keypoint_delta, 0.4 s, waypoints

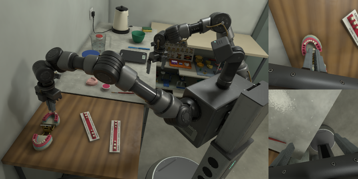R 200 654 1061, 0 100 0, 82 0 58, 110. L -323 686 686, 1 100 0, 89 -1 -47, 7. Base. Camera 774, 6 61 79, 99 -10 0

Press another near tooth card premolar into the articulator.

R501500500 L470502504492500501502499500 B500500500
